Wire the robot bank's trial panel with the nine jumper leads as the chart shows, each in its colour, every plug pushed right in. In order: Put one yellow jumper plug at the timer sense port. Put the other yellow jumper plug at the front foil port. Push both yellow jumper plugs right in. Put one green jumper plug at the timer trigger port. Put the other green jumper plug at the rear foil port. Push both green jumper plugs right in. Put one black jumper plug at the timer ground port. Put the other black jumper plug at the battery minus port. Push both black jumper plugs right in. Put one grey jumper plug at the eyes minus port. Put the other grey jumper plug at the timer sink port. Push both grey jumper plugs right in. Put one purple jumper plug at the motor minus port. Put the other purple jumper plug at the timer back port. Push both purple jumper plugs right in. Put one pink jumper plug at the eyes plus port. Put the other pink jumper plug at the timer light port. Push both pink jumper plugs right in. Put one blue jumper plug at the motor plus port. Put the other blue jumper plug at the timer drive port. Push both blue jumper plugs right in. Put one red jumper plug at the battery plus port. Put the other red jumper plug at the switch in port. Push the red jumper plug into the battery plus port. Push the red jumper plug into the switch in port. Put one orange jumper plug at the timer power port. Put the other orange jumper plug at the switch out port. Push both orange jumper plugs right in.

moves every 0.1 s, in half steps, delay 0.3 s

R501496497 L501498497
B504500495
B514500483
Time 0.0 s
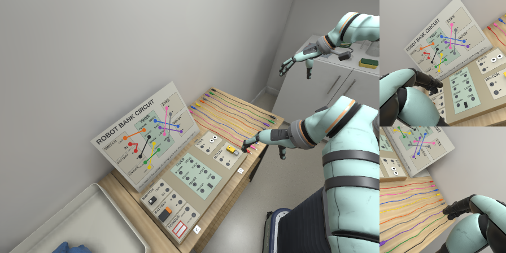C550 R598608401500600500406500535081t513490603i518589604m503590605e693575388 L545608315500600500594500465080t513510603i518411604m503410605e550573234

L497498499 B528499468
B540497453
B549496442
R493502505 B554496436
B555496435
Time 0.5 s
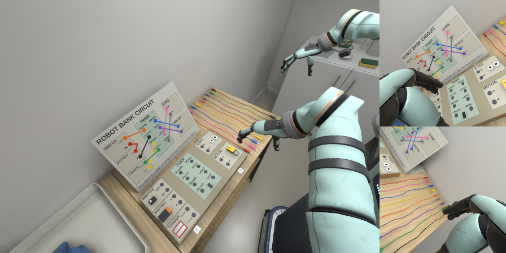C550 R601607407499600500409499542081t513490603i518589604m503590605e693575389 L542607325500600500591500458080t513510603i518411604m503410605e542573242

B552496438
B545497446
B535498458
B524499472
hold
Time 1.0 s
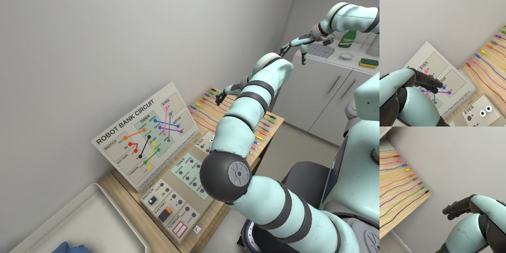C550 R607608432500600499421500562081t513490603i518589604m503590605e694575390 L530608366500600499579499438080t513510603i518411604m503410605e513573283

hold
hold
hold
hold
hold
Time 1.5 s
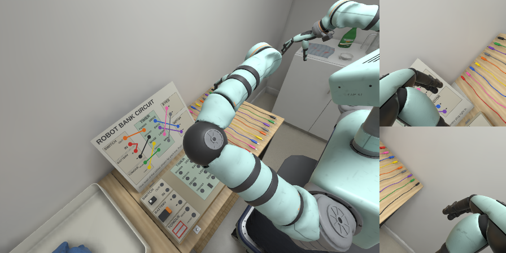C550 R611607437500600500426500567081t513490603i518589604m503590605e695575389 L530608377500600500574500433080t513510603i518411604m503410605e504572299

hold
hold
hold
hold
R499498498 L499500498
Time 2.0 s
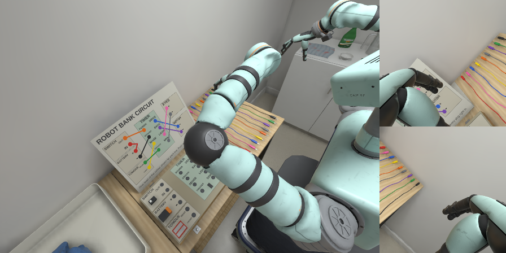C550 R610608438500600499426500567081t513490603i518589604m503590605e694575391 L529608377500600499574499433080t513510603i518411604m503410605e504573300

R498510501e493502499 L498512501e504498498
R496528502499500498500e487510490 L496528502499500498500e507500495
R497542499e484524488 L496540500e503512497
R497550497e487532486 L497550497e500522500
R499544498e488536488 L498546496500500500500e498524501
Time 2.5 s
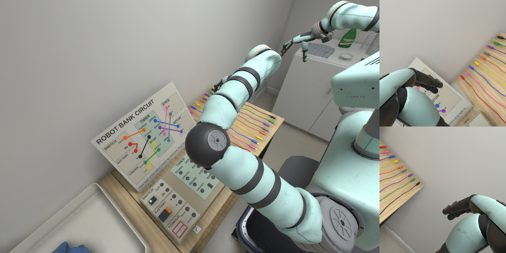C550 R611610438500600500426500567081t513490603i518589604m503590605e694575390 L529611377500600499574499433080t513510603i518411604m503410605e505573299

R501536497500500500500e489538490 L501536497e499526503
R502536495e490542491 L503534497e499526503
R502532495e490544491 L504532494e501526502
R504524494e492550492 L504526494e502526499
R504512494501500502500e496552495 L504512494501500502500e505520498
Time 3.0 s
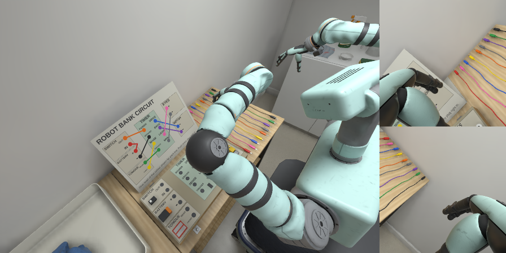C550 R610623438501600499426501567081t513490603i518589604m503590605e691583386 L529624378501600499574498433080t513510603i518411604m503410605e505578299

R504500494e500532500 L504496494e508504494
R504494494e502508504 Le505494498
R504494494 L504494494
hold
hold
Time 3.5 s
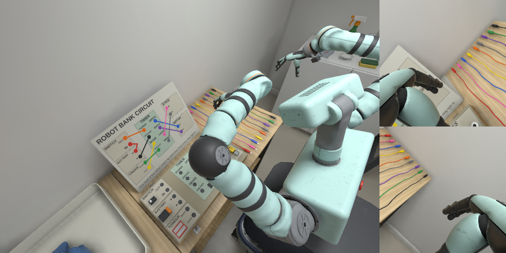C550 R610628438500600500426500567081t513490603i518589604m503590605e690596383 L529628377500600499574499433080t513510603i518411604m503410605e506583298

hold
R495500502503496501500
R487502510505488502500
R476506519508478503500
R459512531511468504500
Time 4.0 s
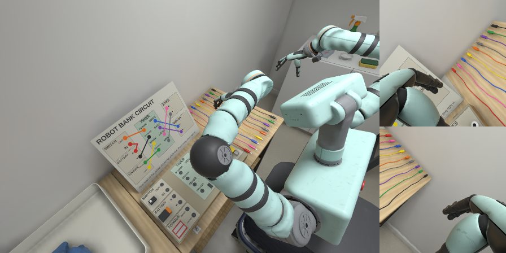C550 R610628438500600500425500566081t513490603i518589604m503590605e690596384 L529629377500600499574499433080t513510603i518411604m503410605e507582298

R441518541515458504500e480544594
R423524543521452504500e467556608
R403528538527446506500e450558611
R382530530531440506500e431560611
R363530516535438506500
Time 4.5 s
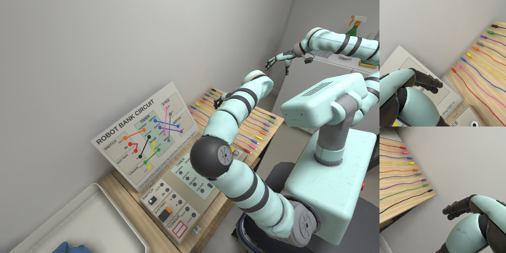C550 R597633448495599511408491537081t513490603i518589604m503590605e686605404 L530628377500600499574500433080t513510603i518411604m503410605e507582298

R348532501540436507500
R340530483543436508500e379552579
R340524463543440509500e373540560
R347516445543444509500e371536543
R360512435543448509500e381532528
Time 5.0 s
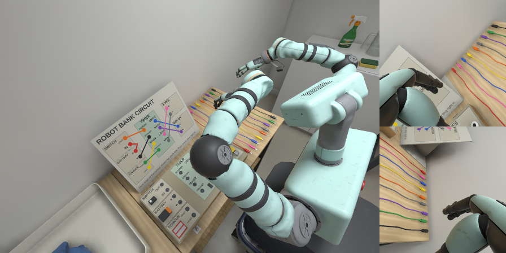C550 R558642452476591534405484474081t513490603i518589604m503590605e660621431 L530629377500600499574499433080t513510603i518411604m503410605e507582297

R381508432539454509500e393524514
R404506435532464508500e410518504
R428504446525474507500e430516500
R455500463516482506500e455508498
R481498482
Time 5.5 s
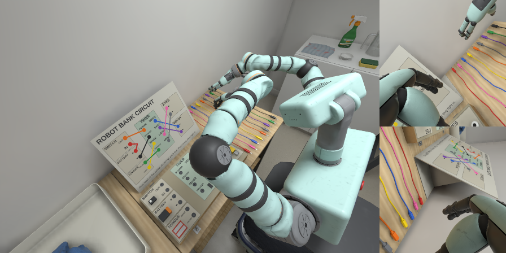C550 R521646437451573548427497431081t513490603i518589604m503590605e629628438 L530628377500600499574499433080t513510603i518411604m503410605e507582297

hold
hold
hold
hold
hold
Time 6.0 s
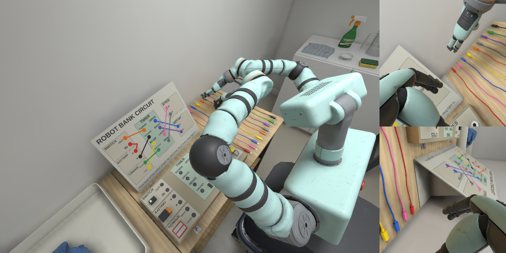C550 R515646433446569549433500426081t513490603i518589604m503590605e624628437 L530628377500600499574499433080t513510603i518411604m503410605e507582297

R500496496
R502494495
hold
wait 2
Rm500498500
Ri498500500m500484499
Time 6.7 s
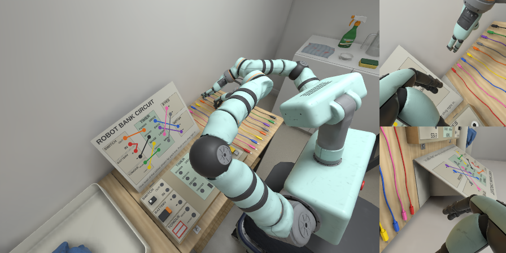C550 R515646432446569549433500426081t513490603i518589604m503590605e624628437 L530629377500600499574499433080t513510603i518411604m503410605e507582297

Ri497500500m500463488
Ri496500500m501454468
Ri497500500m502466463
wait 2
Rm500499494
hold
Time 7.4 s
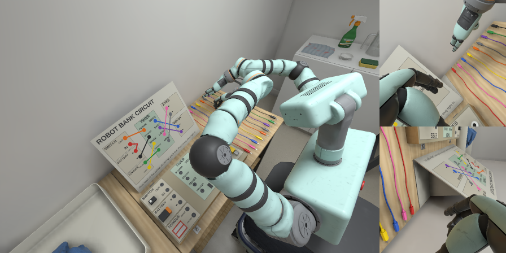C550 R515646432446569549433500426062t513490603i514589604m505538572e624628437 L530629377500600499574499433080t513510603i518411604m503410605e507582297

L499496498502500499500
L495494502508498499500
L485490511516496497500
L474482520524494494500e484512488
L463476529532494493500e483512481
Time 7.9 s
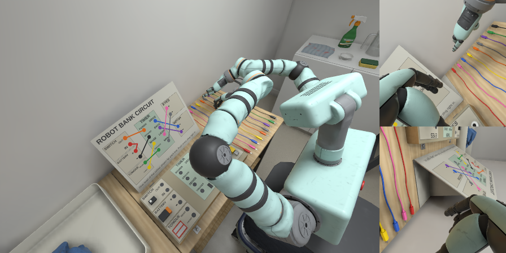C550 R515646432446569549433500426061t513489603i513589604m505536563e624628437 L529628377500600501574500433080t513510603i518411604m503410605e506582297

L453466533542494492500e478514475
L444456536549494492500e471520469
L436446534556496493500e471522463
L430438529561500495500e467528455
L426430519564506496500e466532447
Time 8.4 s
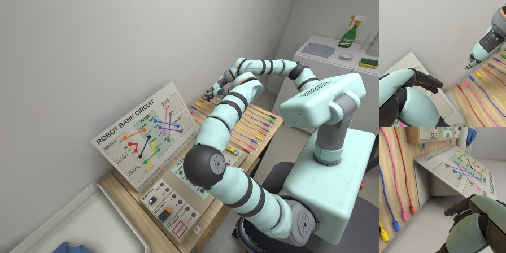C550 R515646432446569549433500426061t513489603i513589604m505536563e624628437 L520622386506595530578514440080t513510603i518411604m503410605e501585290

L426426506564512501500e469534444
L432430490559518505500e472536440
L442438473552526510500e476536436
R501496497 L455450461545534513500e481536436
L468470451532540514500e488534442
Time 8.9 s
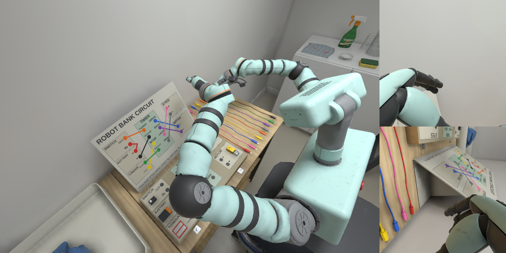C550 R515646432446569549433500426061t513489603i513589604m505536563e624628437 L500603394512565575576542451080t513510603i518411604m503410605e493592275

L478492444517542514500e493530449
L484516439502544514500e495526454
L485536430490544513500e499524457
L484558419478540510500e499526459
L481574412467536505500e503522462
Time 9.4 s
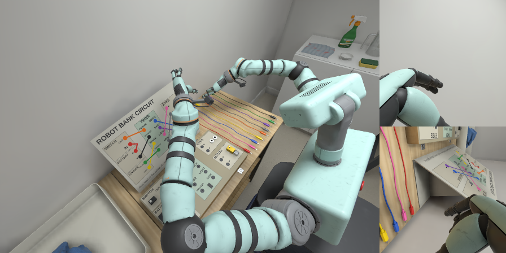C550 R515646432446569549433500426061t513489603i513589604m505536563e624628437 L491595384531543584555564447080t513510603i518411604m503410605e491599261

L479584407460532502500e504518465
L477588403456526500500
L477582403455520496500
L480576404453516492500
L483566411455510491500
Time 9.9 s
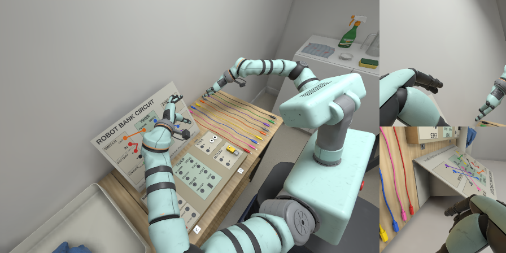C550 R515646432446569549433500426061t513489603i513589604m505536563e624628437 L487613361553562558527552419080t513510603i518411604m503410605e492605248

L485554421461506491500
L490542432467506490500
L495532448473504492500
L496520465481502495500
L498508481490500498500
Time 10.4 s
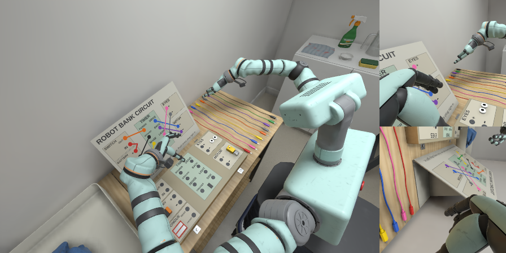C550 R515646432446569549433500426061t513489603i513589604m505536563e624628437 L481634334564573522519512403080t513510603i518411604m503410605e495610239

L504500494496500500500
hold
hold
L502496499
hold
